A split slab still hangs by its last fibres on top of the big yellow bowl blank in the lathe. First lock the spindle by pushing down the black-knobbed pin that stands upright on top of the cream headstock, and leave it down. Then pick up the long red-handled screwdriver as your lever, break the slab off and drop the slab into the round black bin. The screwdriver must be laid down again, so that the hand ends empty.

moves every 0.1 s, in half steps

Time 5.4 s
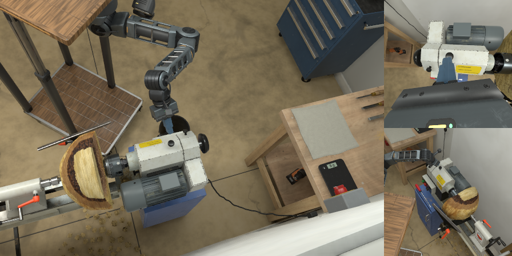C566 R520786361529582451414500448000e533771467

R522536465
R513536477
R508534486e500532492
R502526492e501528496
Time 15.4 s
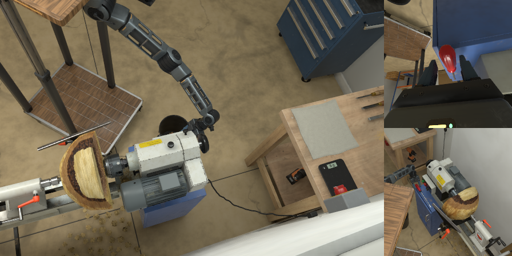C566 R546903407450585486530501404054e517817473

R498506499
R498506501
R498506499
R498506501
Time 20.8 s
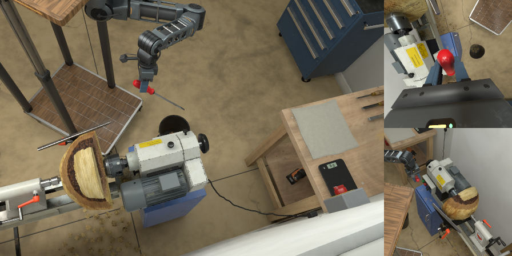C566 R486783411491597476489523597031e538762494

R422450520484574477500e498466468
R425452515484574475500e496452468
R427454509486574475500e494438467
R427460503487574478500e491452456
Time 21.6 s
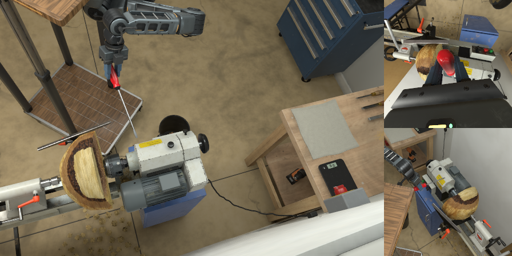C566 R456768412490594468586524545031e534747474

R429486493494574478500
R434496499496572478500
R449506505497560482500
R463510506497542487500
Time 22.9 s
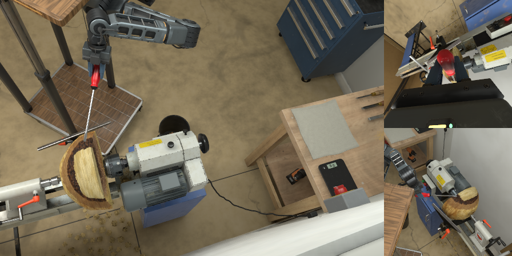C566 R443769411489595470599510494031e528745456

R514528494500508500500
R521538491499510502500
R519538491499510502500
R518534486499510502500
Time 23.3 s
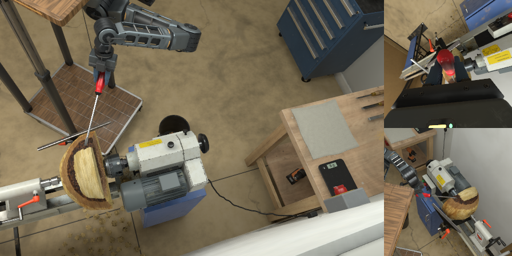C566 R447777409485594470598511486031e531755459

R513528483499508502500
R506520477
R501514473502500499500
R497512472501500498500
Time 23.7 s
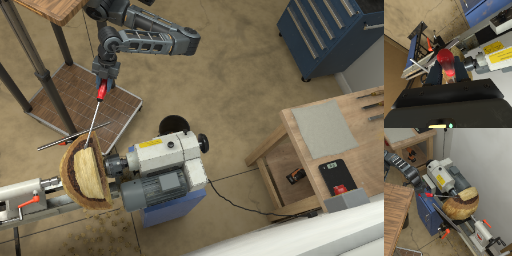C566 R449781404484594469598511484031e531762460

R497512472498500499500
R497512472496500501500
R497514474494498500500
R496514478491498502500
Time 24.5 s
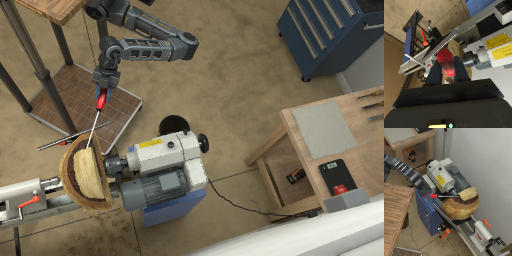C566 R449788396483589459598511483031e530770460

hold
hold
hold
R496498499500500500500
hold
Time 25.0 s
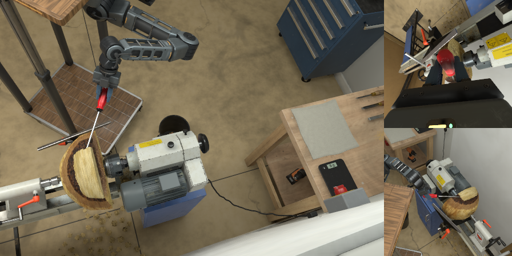C566 R449788396482590459598512483031e531771461

hold
hold
hold
R498496501
hold
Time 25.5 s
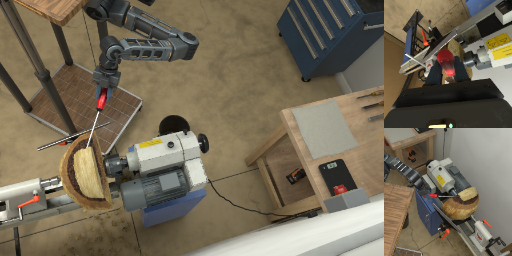C566 R449788396482590459598512483031e531771461

hold
hold
R498498499500500500525
hold
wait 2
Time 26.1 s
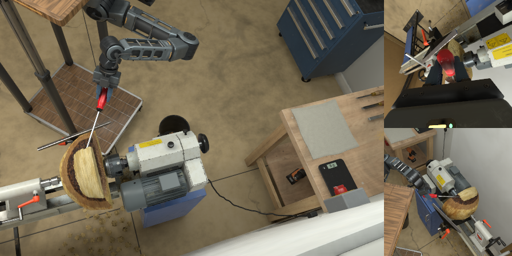C566 R449788396482590460598512483031e531771461

hold
hold
hold
hold
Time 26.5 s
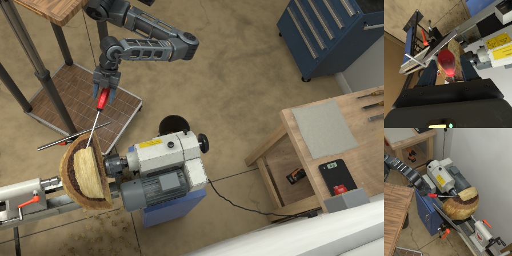C566 R449788396482590460598512483056e531771461

hold
R495502495499496512500
R492508490501494527500
R492508492505492536500
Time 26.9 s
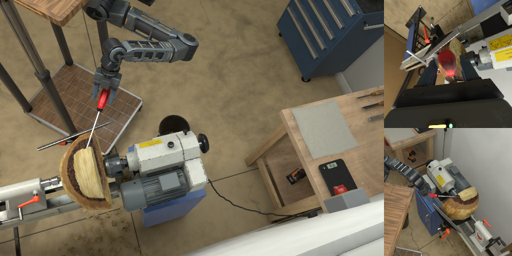C566 R448789395475588459597521485056e531776463

R492502498506494539500
R493498502506494539500
R495498503508494539500
R493498502508494539500
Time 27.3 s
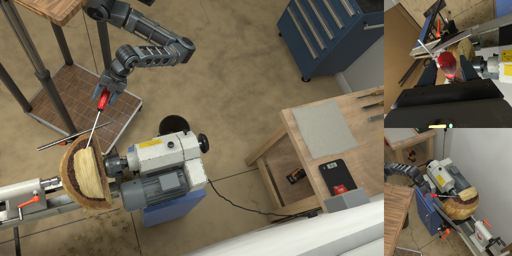C566 R448790395453579461588547491056e529791470

R491498502508494539500
R491496502508494539500
R493496502508494539500
R493496502508494539500
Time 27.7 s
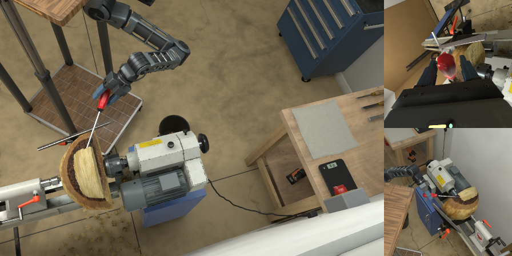C566 R446790395434565463571571497056e525805477

R491496502508496539500
R491494502506496537500
R491494502506494537500
R491492502508494539500
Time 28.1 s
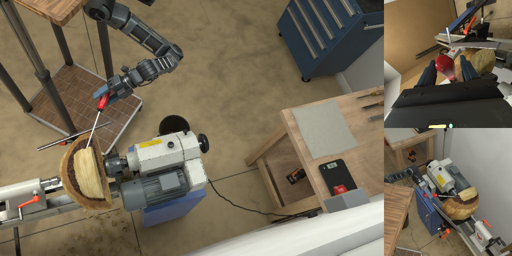C566 R445789395420546462549587504056e518818482

R491492502508494539500
R494492500508494539500
R494492500508494539500
R494490500508494539500
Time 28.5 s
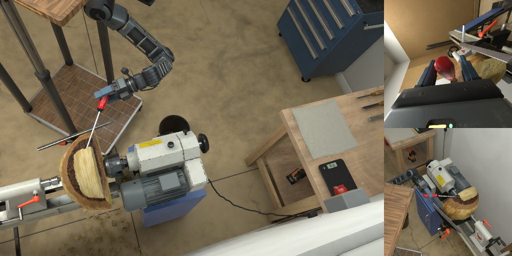C566 R444788395411524461521597510056e508831487

R493490502508494539500
R496490501506496537500
R496492501506496533500
R496494501503498519500
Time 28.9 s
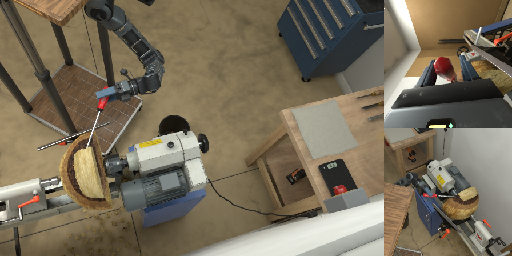C566 R443787395409502458495599515056e495842490

hold
hold
R498498499500500500460
R498498499500500500460
R498498501500500500460
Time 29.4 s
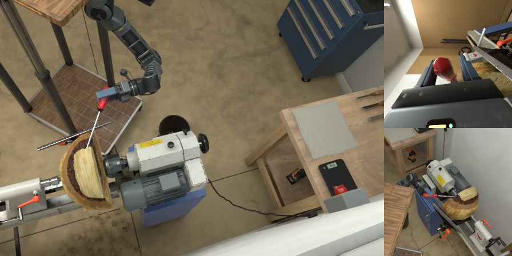C566 R443787395409499458491598516053e494843490

R498496501500500500460
R498496501500500500460
R498498501500500500465
hold
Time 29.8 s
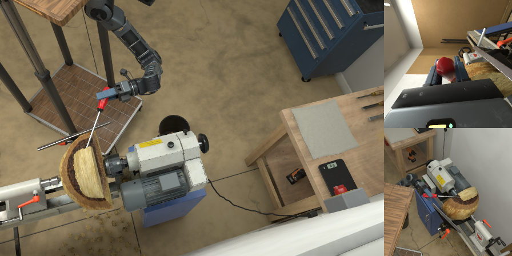C566 R443787395409499458491598516031e494843490

hold
R498496499501500498500
R496488491507500498500
R495478480513502497500
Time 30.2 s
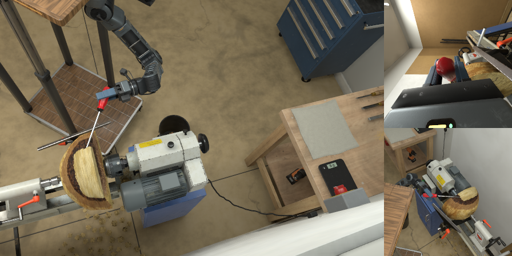C566 R443786395409500458492598518032e496841490

R495466474519502497500
R495454474524502496500
R495446474526502495500
R496440470528502495500
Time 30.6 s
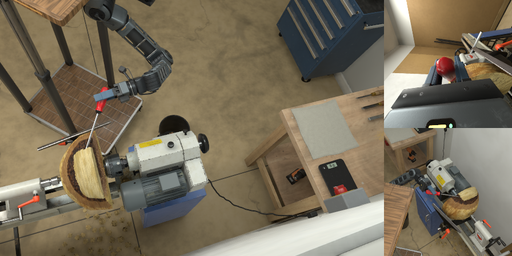C566 R443778389409509460495594533032e509828481

R496436470530502496500
R495434464530502496500
R496436455530502498500
R495436449530502498500
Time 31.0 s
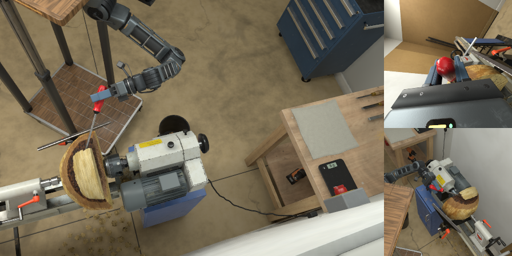C566 R443765383409521465500585553032e522807469

R494444446528502497500
R491446442528500497500
R492452438526500497500
R492462444522500496500
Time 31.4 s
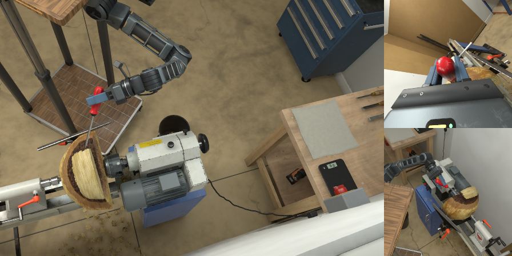C566 R442754374409531473504572569032e525788457

R494468446519500497500
R493472448517498498500
R492484461509498498500
hold
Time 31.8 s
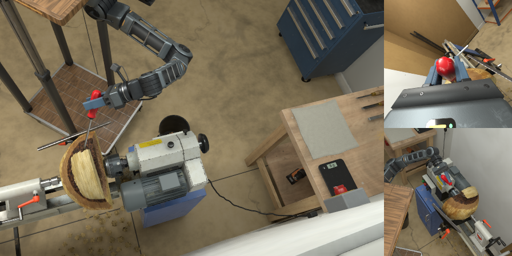C566 R442748368409536479506562578032e524776448

hold
hold
R496526501485496502500
R496548515472496505500
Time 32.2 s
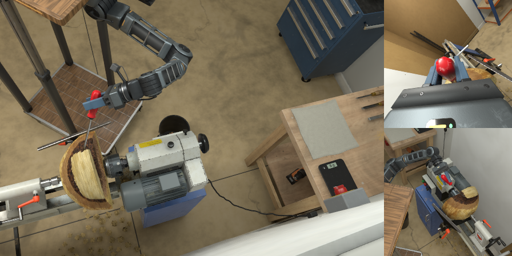C566 R442749369409535478506564577032e524778450

R504568524463494506500
R512574526461496506500
R529574529461496508500
R548570528462500508500
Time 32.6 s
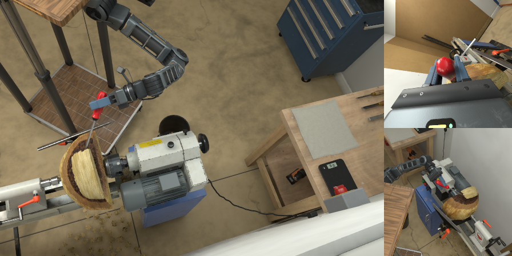C566 R445763374408523467500582558032e522802462

R566562510467508508500
R575554485475516508500
R576542465483520508500
R572532455490520508500
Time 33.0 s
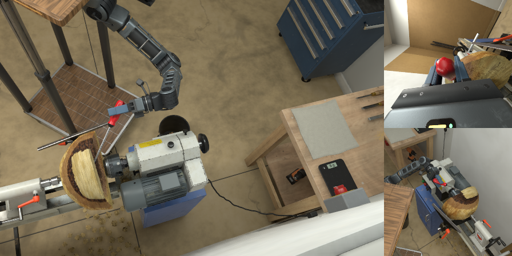C566 R460775373404511473499591542032e516815466

R560520454493518504500
R547510457496514501500
R534496459502510499500
R523480463509506496500
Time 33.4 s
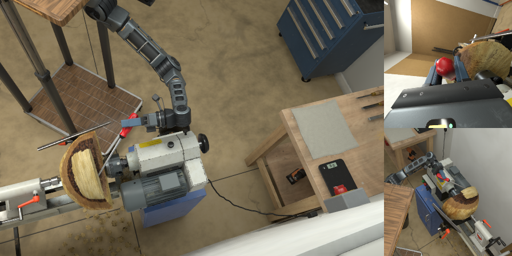C566 R471779364402509483502591541032e515808455

R509460465516504494500
R498446468521502491500
R491440464524500490500
R488438461524500490500
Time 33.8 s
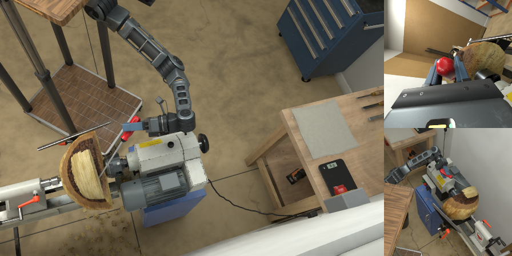C566 R473771358402518490510584553032e518794446

R486436461524498490500
R483444462521498491500
R483446462521498493500
R482448460521498493500
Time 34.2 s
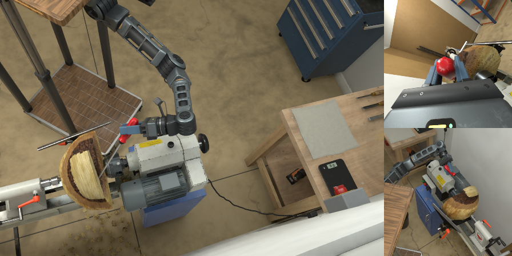C566 R472762352403526496517574565032e516779438

R483454462517498492500
R483460464516498494500
R481460464516498496500
R481462464516498496500
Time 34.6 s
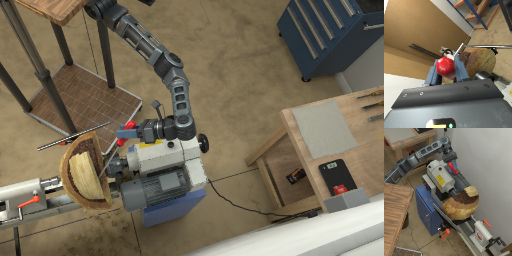C566 R471757347405532501522565573032e512768430

R479462463516498494500
R479464463516496496500
R482480474507498498500
R490490485
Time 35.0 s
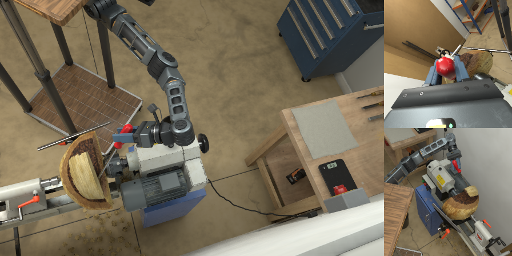C566 R469752343407535506526556579032e506759423

hold
hold
R488498491498496501500
R488494484500496500500
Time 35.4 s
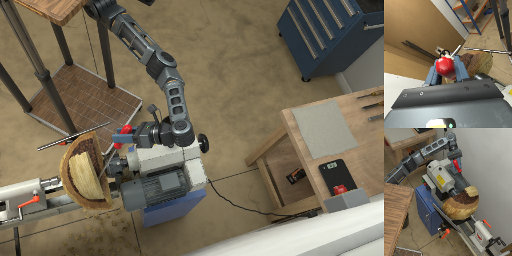C566 R469751342407535506525554580032e505757422

R484490475505498497500
R482488468507498498500
R481490472505498497500
R485494479
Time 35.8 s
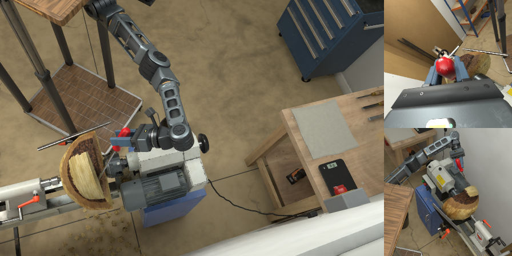C566 R468748339408538509528548583032e497750416

hold
hold
hold
R495516509486496506500
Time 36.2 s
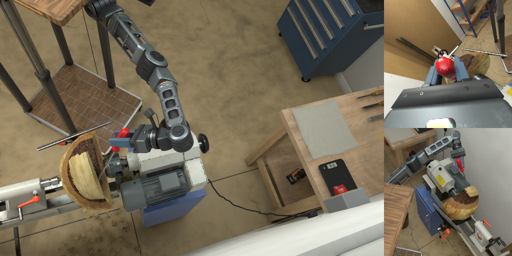C566 R468748338408538509528547584032e495749415

R503532528476494512500
R512546547467492516500
R512550555465494515500
R511554557464494517500e564612584
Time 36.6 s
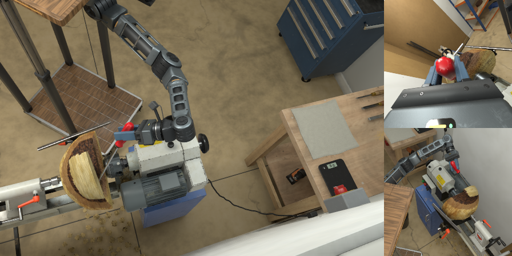C566 R470755346405532499521564574032e512768430

R513554558464494517500
R514556556464496517500
R511560551467496516500
R509560544469496514500
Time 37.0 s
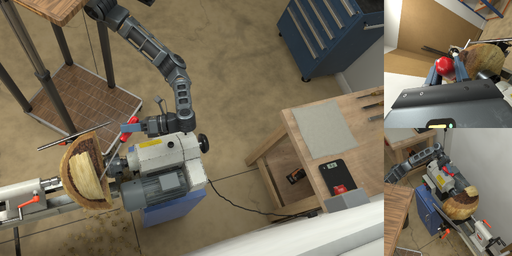C566 R473768357402519489510582556032e518790445

R505554536472496513500
R498534514481498507500
R491510494
R489478478509502496500
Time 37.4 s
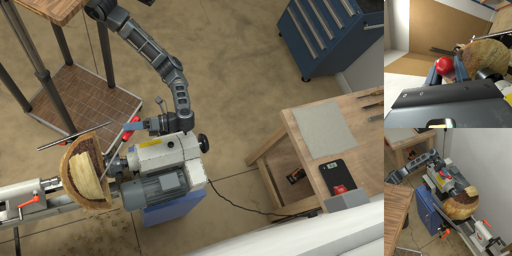C566 R473776360402512485504589545032e517801451

R491456473519504491500
R491444471524504488500
R489446472524502490500
R489452472521502491500
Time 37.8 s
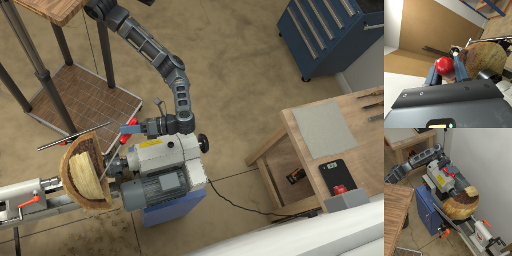C566 R472766354403521491511580559032e517787442

R491458473519502491500
R490460475517502492500
R490464476514502494500
R488464474514500494500
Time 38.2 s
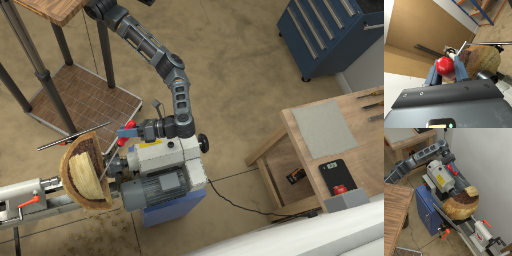C566 R471760349404528497518571568032e515775434

R487460472516500494500
R485460471516500496500
R486460469516498496500
R484462469516498496500
